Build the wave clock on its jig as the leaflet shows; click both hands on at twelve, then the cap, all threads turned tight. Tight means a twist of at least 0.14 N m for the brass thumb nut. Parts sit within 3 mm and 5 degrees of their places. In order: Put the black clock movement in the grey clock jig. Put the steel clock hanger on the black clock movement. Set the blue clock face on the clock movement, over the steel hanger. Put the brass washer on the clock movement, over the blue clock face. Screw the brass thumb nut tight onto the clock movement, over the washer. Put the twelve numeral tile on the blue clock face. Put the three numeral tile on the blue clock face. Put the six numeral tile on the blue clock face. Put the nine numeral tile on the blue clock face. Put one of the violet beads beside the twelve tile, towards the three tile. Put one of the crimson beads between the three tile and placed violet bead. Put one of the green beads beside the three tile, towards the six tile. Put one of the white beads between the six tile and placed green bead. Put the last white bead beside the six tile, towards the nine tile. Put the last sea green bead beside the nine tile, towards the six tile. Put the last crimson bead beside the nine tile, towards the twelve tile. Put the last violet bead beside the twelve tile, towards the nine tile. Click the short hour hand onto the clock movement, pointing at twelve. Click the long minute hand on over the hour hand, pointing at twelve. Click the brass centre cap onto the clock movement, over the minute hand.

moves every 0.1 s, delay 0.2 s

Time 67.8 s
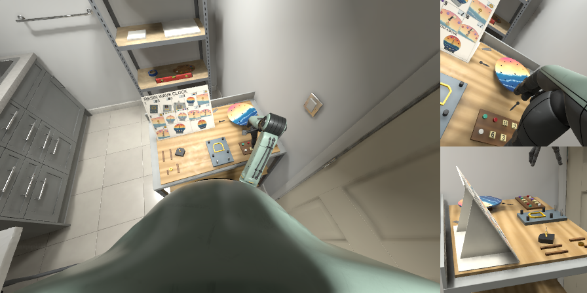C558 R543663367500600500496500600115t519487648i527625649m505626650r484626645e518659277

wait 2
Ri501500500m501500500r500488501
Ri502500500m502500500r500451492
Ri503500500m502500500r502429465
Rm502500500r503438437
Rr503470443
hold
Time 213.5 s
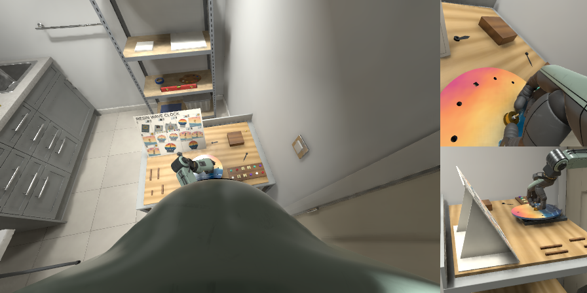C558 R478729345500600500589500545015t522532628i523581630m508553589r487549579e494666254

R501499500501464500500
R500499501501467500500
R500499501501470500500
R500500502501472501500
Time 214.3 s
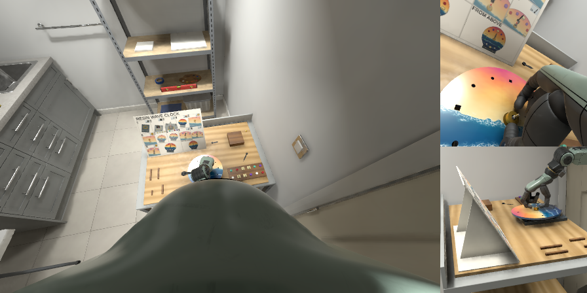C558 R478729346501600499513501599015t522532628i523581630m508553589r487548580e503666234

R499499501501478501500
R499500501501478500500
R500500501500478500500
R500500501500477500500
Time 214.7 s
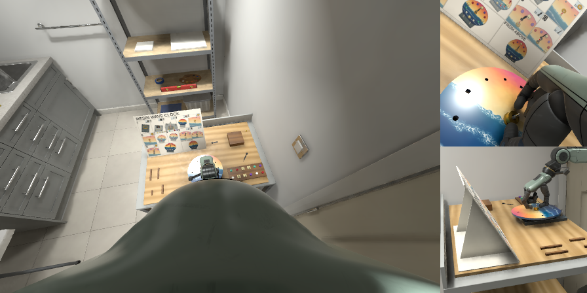C558 R477729346500600500478500598015t522532628i523581630m508553589r487548580e502666232

R500500501500475500500
R500500500499474500500
R500500500499474500500
R499501501500471500500
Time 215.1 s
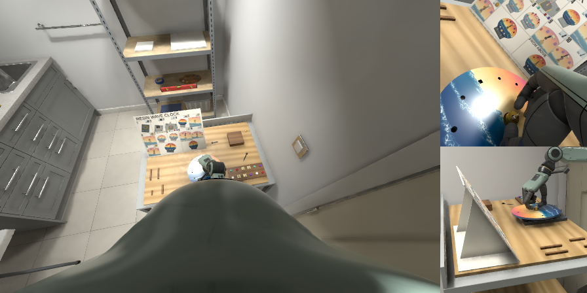C558 R477728346500600500444500583015t522532628i523581630m508553589r487548580e500666237

R499501501500467500500
R499500500499463500500
R499500500499460500500
R499500500499459499500
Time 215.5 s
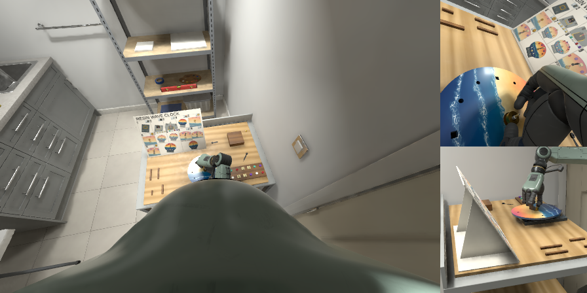C558 R477729346500600501412500548015t522532628i523581630m508553589r487548580e500666248

R499500500499458499500
R499500499498458499500
R499500499498458499500
R499500499499458499500
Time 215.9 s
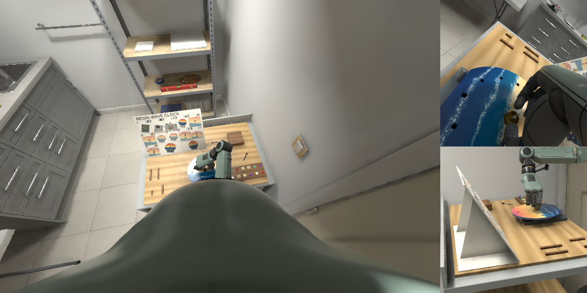C558 R476729346500600501401500486015t522532628i523581630m508553589r487548580e501664267

R499500499499458499500
R499500499499469499500
R500500499499487499500
hold
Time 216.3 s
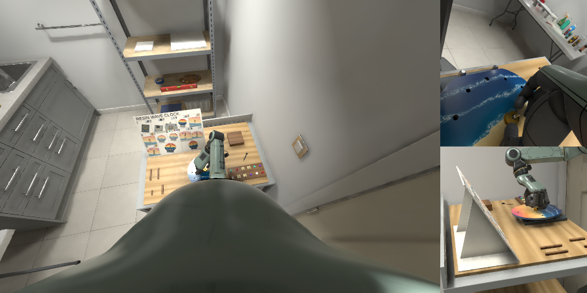C558 R476728346499600501428500431015t522532628i523581630m508553589r487548580e499658284

hold
R500500500
Rt500503500i500496500
R500500500t500505500i500495500
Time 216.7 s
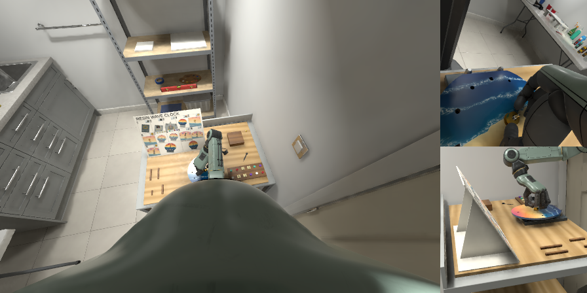C558 R476729346500600500432500427015t522532628i523581630m508553589r487548580e497657287

hold
Ri501495500
Rt500497500i501495500
hold
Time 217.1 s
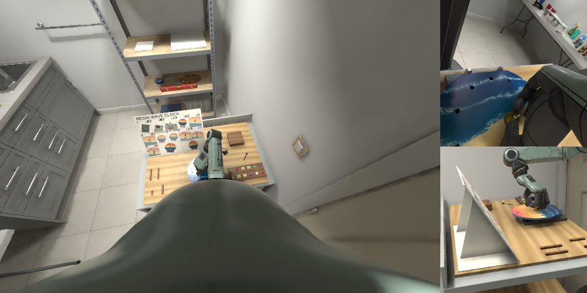C558 R476729346500600500432500427009t522536628i523576630m508553589r487548580e498657287

Ri500495500
Ri500498500
Rt500502500i500498499r500500499
Rt501506498i501496497m500500496r500500496
Rt501507498i501494497
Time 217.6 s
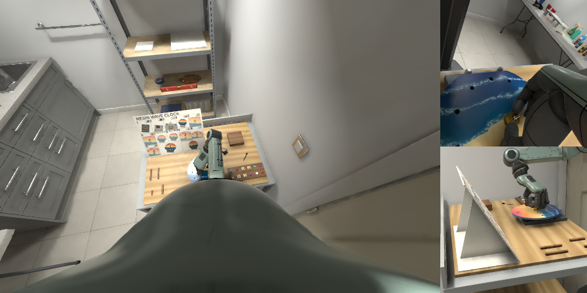C558 R476728345500600500432500427009t522533628i524571631m508553589r487548580e498657287

Rt501505498i501495497r500500496
Rt500503499i501495498m500500496r500500497
Rt500502500i501496499r500500497
Rm500500496r500500497
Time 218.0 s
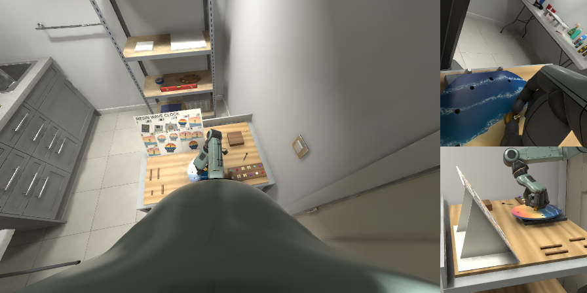C558 R476728346500600500432500427006t523536628i524572631m508553585r487548575e498657287

Rt500502499i501495498m500500496r500501497
R501501500500508500500r500501497
R501501500500522500500t500503498i501494497m500500497r500501497
R501501500500531500500t500504498i501493496m500501497r500501497
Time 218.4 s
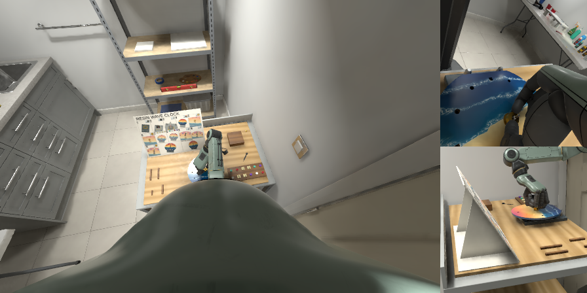C558 R476728346501600500431500428006t523537629i525572631m508553580r487549572e498657287

R501501500500533501500t500505498i501492496r500501498
R501501501500533501500m500501498r500502498
R501501501501534500500
R502501500501534500500t501505498
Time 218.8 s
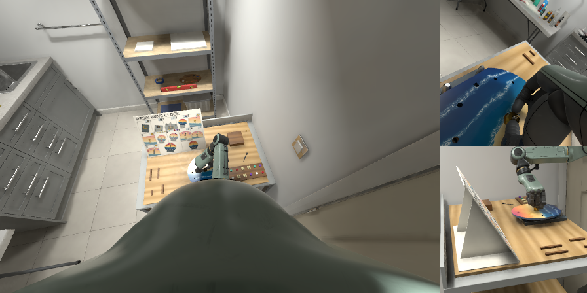C558 R476728346500600499406500466007t522537628i524572631m508554577r487550568e500660278

R502501500500533500500
R502501500500533500500
R502501500501533500500
R502500500501533500500
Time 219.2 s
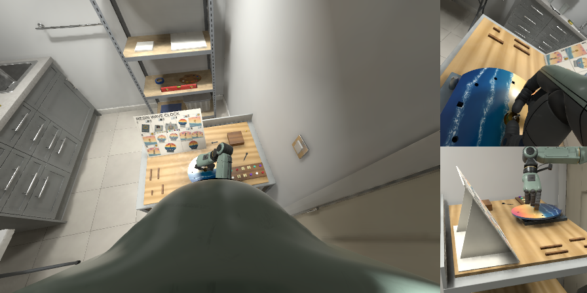C558 R477728346501600499401501516007t522537628i524572631m508554576r487552567e502665263

R502501500501533500500
R502501499501533500500
R502500499501532500500
R502500499501529500500
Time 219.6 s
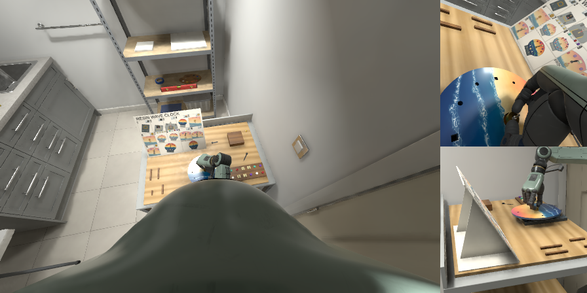C558 R477729346500600499422501562007t522537628i524572631m508554576r487552567e500666248

R502500499501526500500
R502500499501525500500
R502500499501524500500
R502500499500524500500
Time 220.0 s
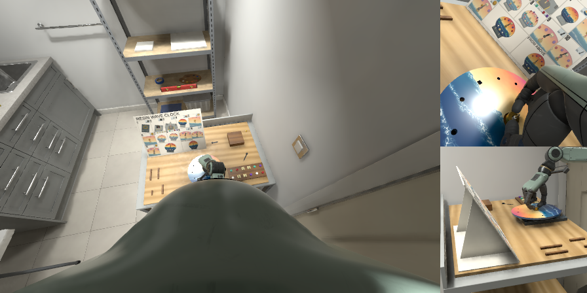C558 R477729346500600500455500589007t523537628i524572631m508554576r487552567e501666237

R501501498500523500500
R501501498500523500500
R501500498500523500500
R501500498500523500500
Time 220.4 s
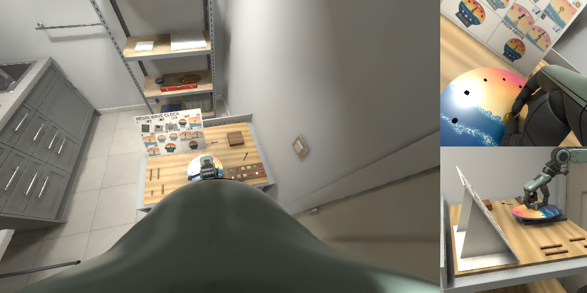C558 R477729346500600500489500599007t523537628i524572631m508554576r487552567e502666232

R501500499501524500500
R501500499501525499500
R501500498500526499500
R501501498500528500500
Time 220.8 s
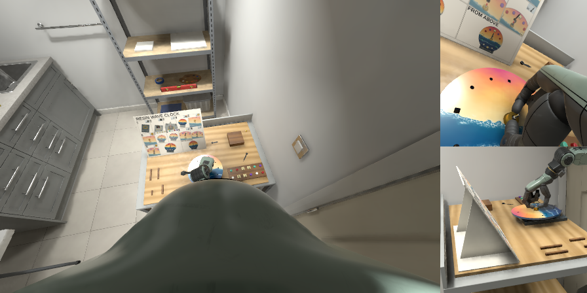C558 R478729346500600500526500597007t523537628i524572631m508554576r487552567e504666234

R501501498500531500500
R501501498499532500500
R500501498499532500500
R500501498499533500500
